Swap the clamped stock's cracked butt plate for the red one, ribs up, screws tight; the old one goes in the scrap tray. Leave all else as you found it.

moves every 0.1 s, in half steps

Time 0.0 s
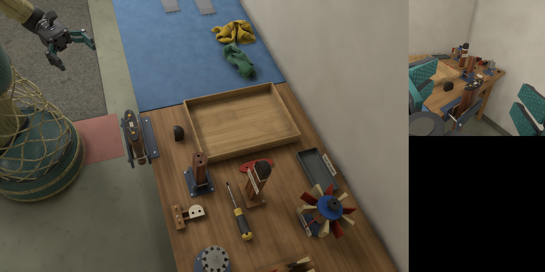C558 R406681438576508435435503424112e318575433

R499500503
R499496503
R499486503e499484478
R500472504e502470479
R500460504e501458478
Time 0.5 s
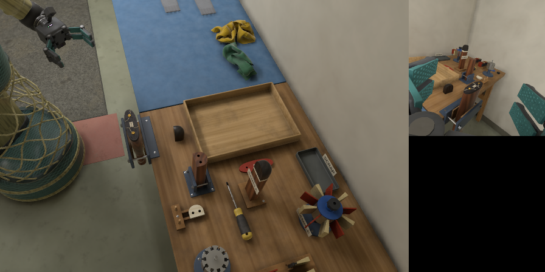C558 R406676438576508435435503424112e317572433

R500452504e495454474
R499448503e491452471
R497456503e496456473
R499462503e500458476
R499462503e500458476
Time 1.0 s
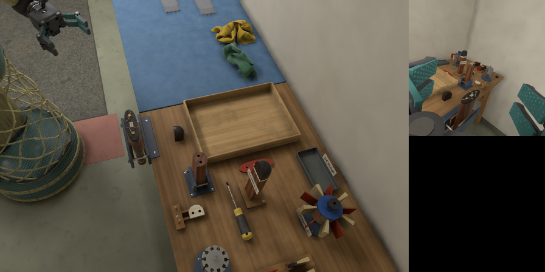C558 R406664438576508435435503424112e316560432

R499462503e500458476
R499462503e503460477
R500460504e500458476
R500460504e500458476
R499460503e500458476
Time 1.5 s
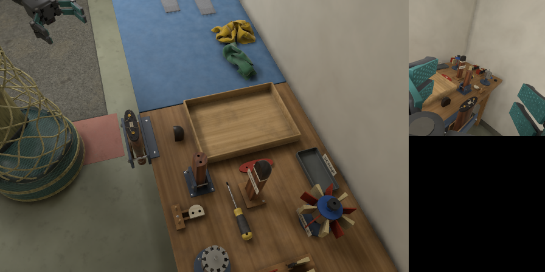C558 R406653438576508435435503424112e316549432

R499464503e504460476
R500476504e511466480
R500490504e509482481
hold
hold
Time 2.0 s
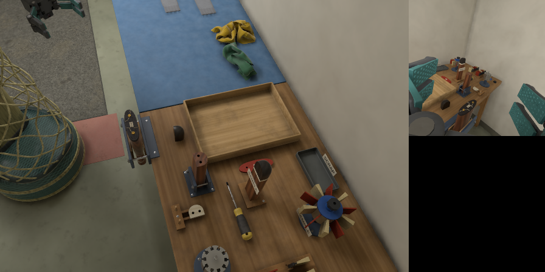C558 R406649438576508435435503424112e318543433

hold
hold
hold
B500500495
B500500486
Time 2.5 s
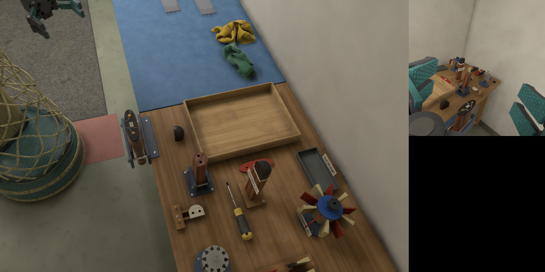C558 R406648437575508435434503425112e318542433

B500500474
R498500501 B500500464
R498500501 B500500454
R498500501 B500500445
B500500437
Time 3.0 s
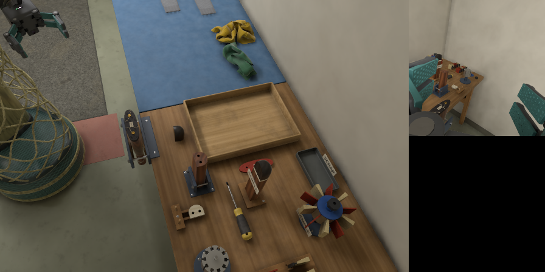C558 R398648416565508425424503435112e310542424

B500500431
R499500503 B500500427
B500500424
B500500421
B500500421
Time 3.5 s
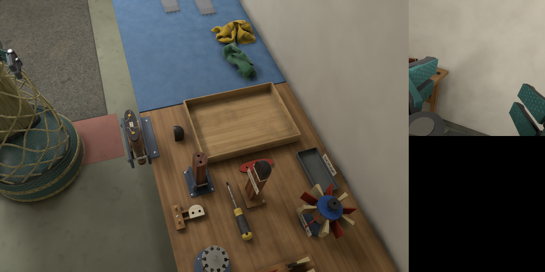C558 R372649376539508408408503461112e292542412

B500500423
B500500427
B500500432
B500500438
R504500509 B500500445
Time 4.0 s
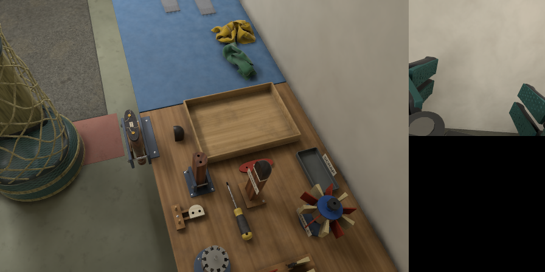C558 R342648351516508402401504484112e269541404

B500500454
B500500464
R496502500 B500500474
B500500485
R508500507 B501500495
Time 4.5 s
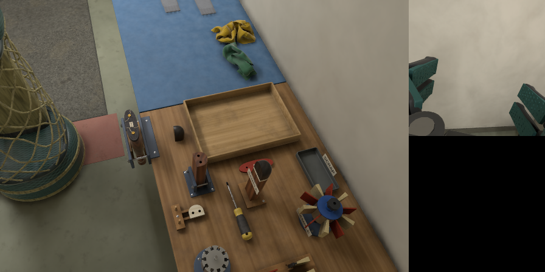C558 R326648343504508400400503497112e260541404

B507500501
B516500502
B525500501
B533500500
B541500501
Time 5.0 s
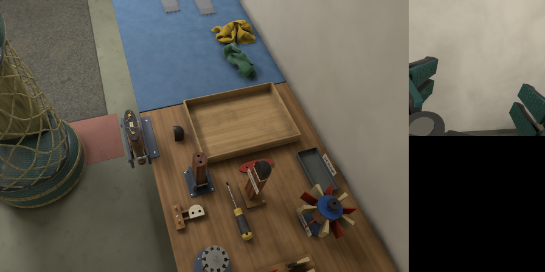C558 R331648331504508400400503496112e264541394

B549500501
B555500501
B560500501
B565500501
B567500501
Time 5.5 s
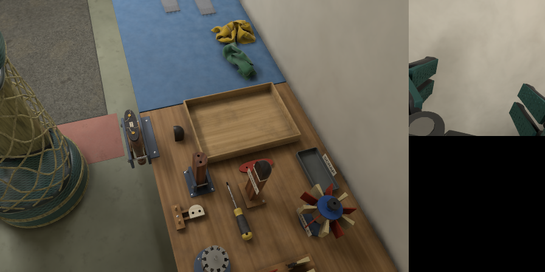C558 R343648301504508400400503496112e274541365

B568500501
B569500501
B568500501
B565500501
B561500501
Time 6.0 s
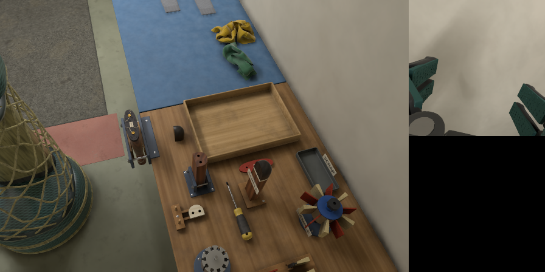C558 R355648267504508400400503496112e287541330

B556500500
B549500500
B543500501
B536500501
B526500500
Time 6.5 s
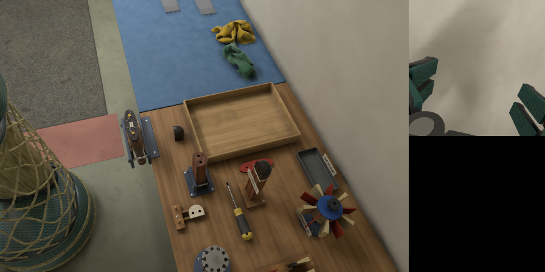C558 R364649244505508400400503496112e296542305

B517500500
hold
B502500503
B500500510
B499500518
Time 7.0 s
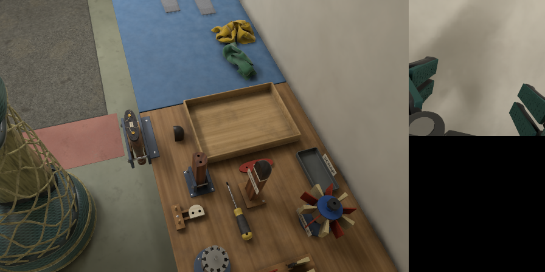C558 R367648244507508401400503493112e299542300

B499500526
B500500534
R503500501 B500500542
B500500549
B500500556
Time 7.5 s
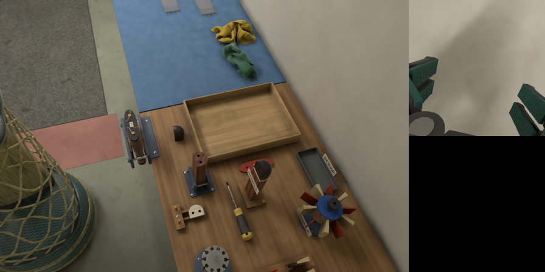C558 R387648256522508403402503478112e310542302

R501500502 B500500561
B500500566
B500500571
B500500576
R501500502 B500500579
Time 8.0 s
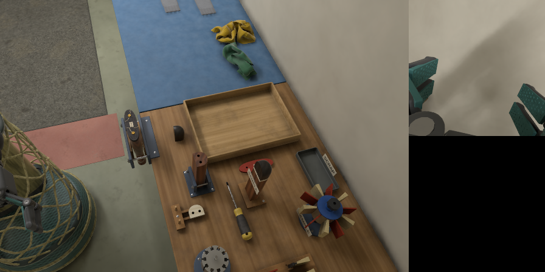C558 R417648285547508412412503453112e329542309

B500500580
B500500581
B500500582
B500500582
B500500581
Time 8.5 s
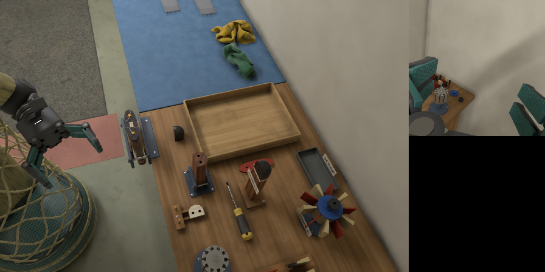C558 R438648323569508428428503431112e349542323

B500500579
B500500576
B500500573
B500500568
B500500563
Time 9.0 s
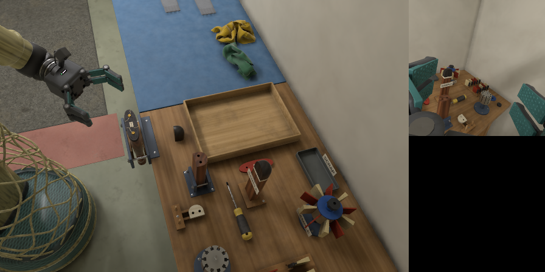C558 R448648369588508453452503412112e363542340

B500500557
B500500551
B500500544
R501498497 B500500537
B500500529
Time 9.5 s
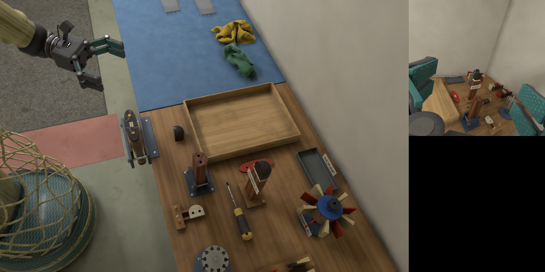C558 R447648394594508468467503406112e368542353

R499500498 B500500520
R499500498 B500500512
hold
hold
R501502497498500501460 B500500500
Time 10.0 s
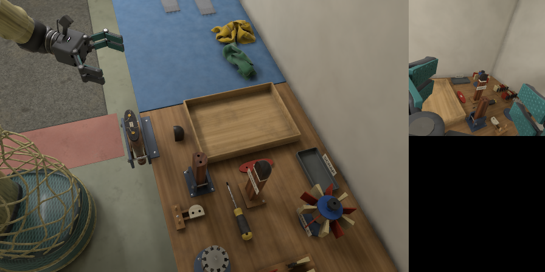C558 R447648400596508472471503404112e370542356

R511514486492498506460e532510474
R522530472484496514460e566520441
R540548453473492523469e587532412
R548560441463486530500e567526416
R547564439454480534500e533512437
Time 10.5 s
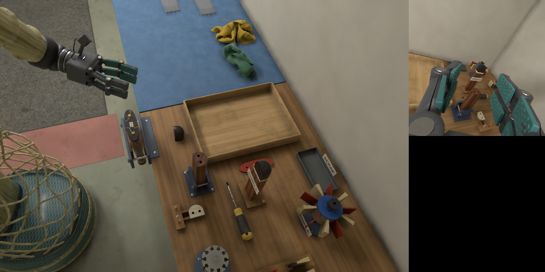C558 R456660389595520476481475405056e385547341

R542560443449476537500e511502451
R541558446447472538500e502496455
R543558445449470537500e499496459
R541556446450466536500e497496464
R540552449450462534500
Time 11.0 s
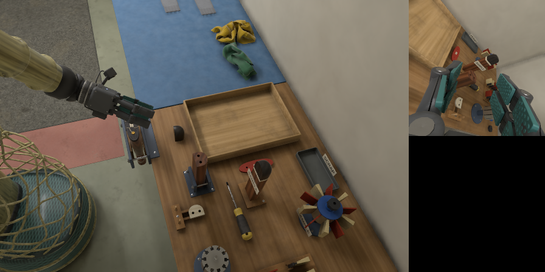C558 R467675375591540486517435426056e386548330

R539550451451458531500
R538554449452456531500
R541556446455454527500
R543556445458452524500
R544560442459450521500
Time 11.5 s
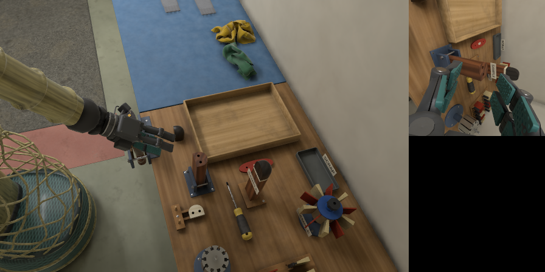C558 R480692360579561503560422482056e389549323

R546562442463450519500
R543556445472458515500
R536548453480466509500
R526534466486476504500
R519522478491486504500
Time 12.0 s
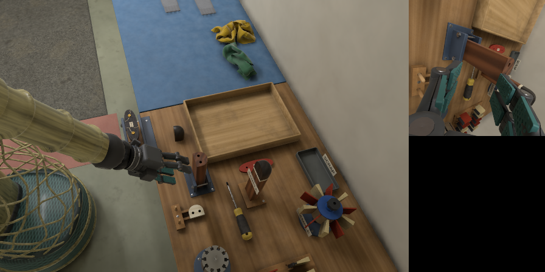C558 R490705347570570513567429520056e399558311

R508512490
hold
hold
R500498500
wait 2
R499498503
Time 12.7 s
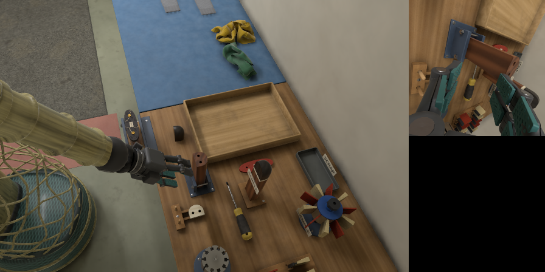C558 R491706346569571513568430522056e400559310

hold
hold
hold
R504478498502498504493
R511456495503496512500
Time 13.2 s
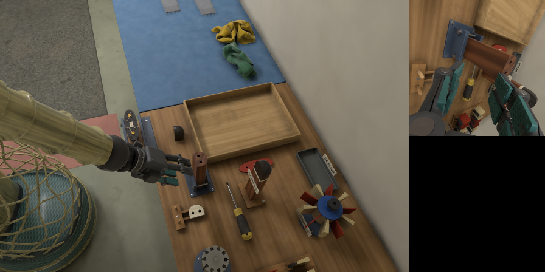C558 R491703346568572514569431522049e399558310

R532452483507496521500
R556460472511494528500
R570480466510492533500
R570496466511492534500
R565500470511492534500e542544472
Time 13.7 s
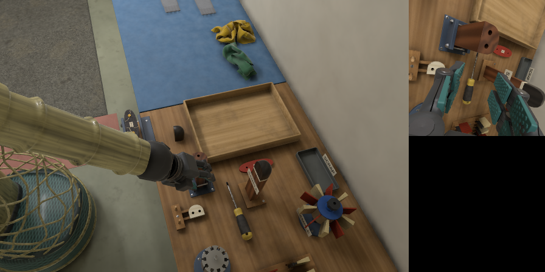C558 R507696338544586526585451521049e398559305

R564498471512492532500e548552469
R562500467512492532500
R561504470512492532500
R562508472512492532500
R561514470513494534500
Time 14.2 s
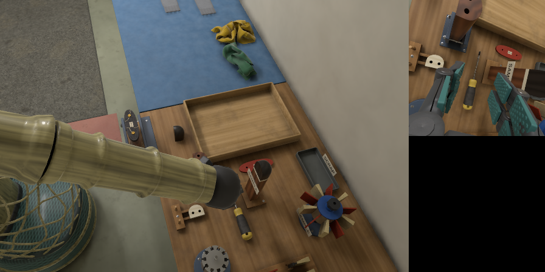C558 R522697331516592537594474524049e413576299

R563526469513494534500
R563540469514492531500
R556556474512492527500e573642506
R547568478510494522500e566644518
R535580486506498513500e552628518
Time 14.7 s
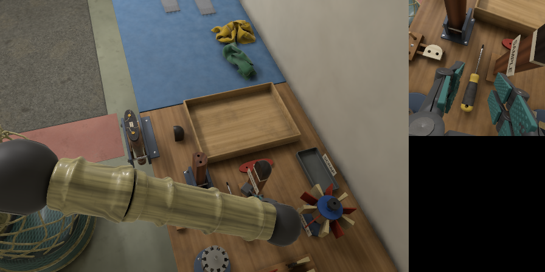C558 R539711322487587547596499529049e433612300

R526590490
R517594494500500500500
R510594498
R505584502
R501566502
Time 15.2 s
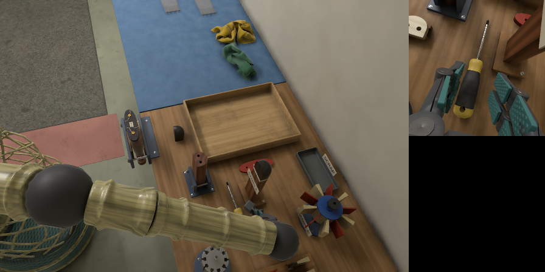C558 R543733320485587548596501529049e440637302

R499542503
R501522502
R501510502
hold
R498498501
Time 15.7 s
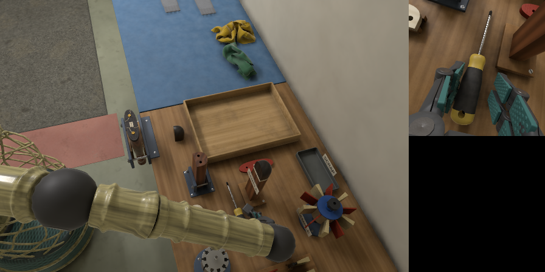C558 R543739320486587548596500529049e440642302

R498498501500500500470
hold
hold
hold
hold
hold
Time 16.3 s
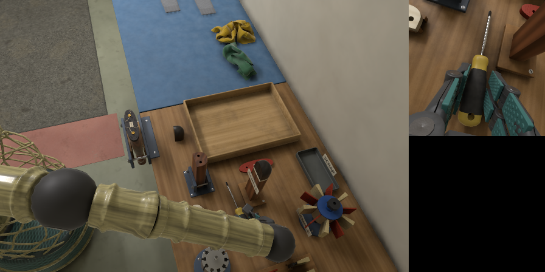C558 R543739320486587548596500529032e440641302

R500492500
R500478500
R498446501500504500500
R496416502497508499500
R493396503496512500500
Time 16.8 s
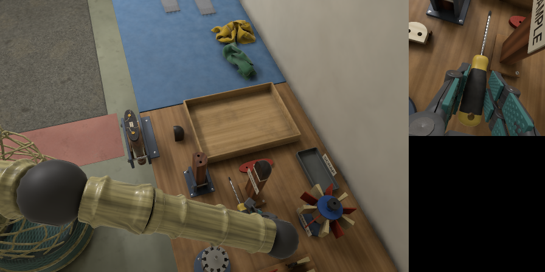C558 R542726320488587547597500524032e439631301

R488392508493518503500
R481394511492524502500
R472396515492528502500
R459402521492530502500
R447410529490532502500
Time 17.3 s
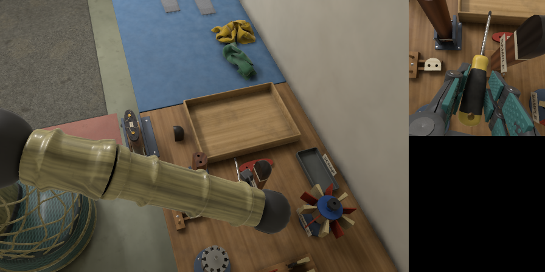C558 R535699325499591542600502499032e428598304

R436424534492534502500
R428436540494536501500
R422454542494536501500
R420466546494536501500
R418480546496536500500
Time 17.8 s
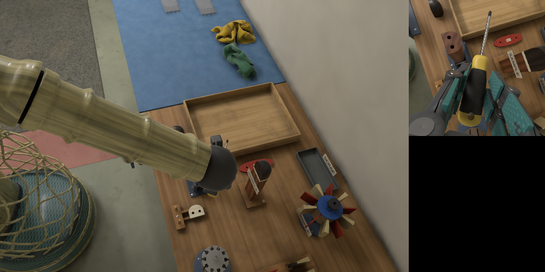C558 R514685336513593535594500465032e409567317

R418488546497536499500
R418496546499536498500
R418500546499536498500
R418508546499534498500
R418516546501534497500
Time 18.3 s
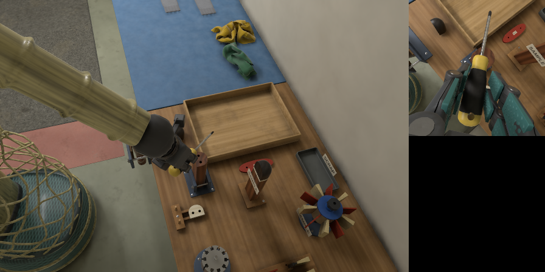C558 R492686349526593527576497435032e390550332

R420528546503536497500
R421542545504536494500
R428558540504534494500
R437572535506534495500
R452588529506532495500
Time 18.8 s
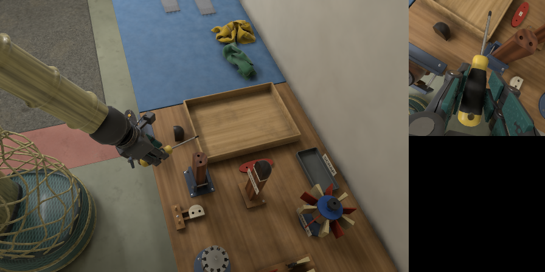C558 R474699359538590520553497415032e385547334

R462596522506528495500
R474600514507526492500e599590351
R483600510507522492500e602610363
R492592506506516495500e589610398
R497580503505512496500
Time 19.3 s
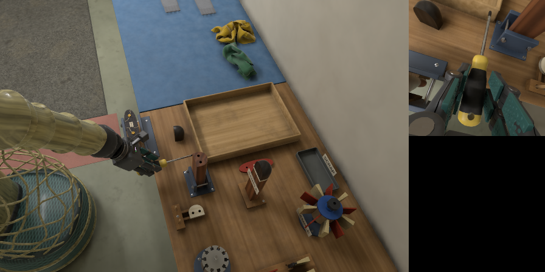C558 R467728363547587515530500405032e410570303

R499562503
R500542500
R500520500
hold
hold
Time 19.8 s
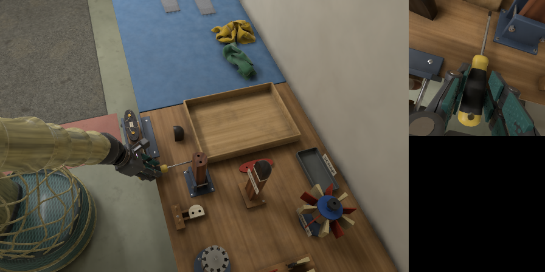C558 R467736363548586515529500404032e418582297

hold
hold
R497504499500502500500
R495508498500506500500
R492508497500506500500
R495508498500504500500
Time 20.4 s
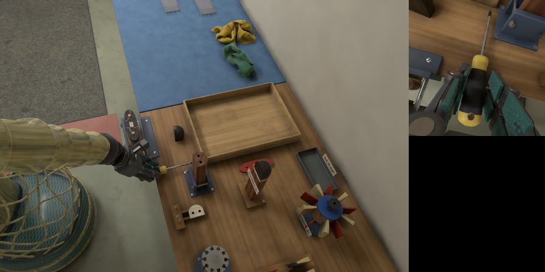C558 R466737362549586513526500403032e418583296

R498510501
R501510502
R500510500
R498510501
R500498500
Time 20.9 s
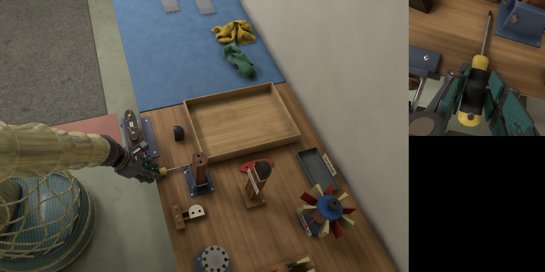C558 R466739362549586513525500403032e420586295

hold
hold
R498500501
hold
hold
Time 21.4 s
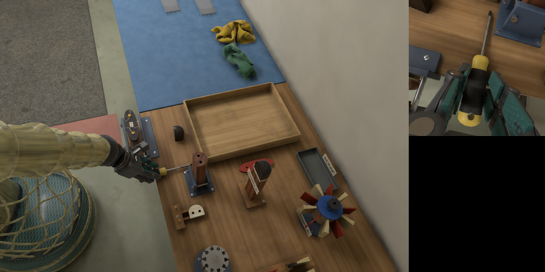C558 R466739362549586513525500403032e420586296

R500498500500500500520
hold
hold
hold
hold
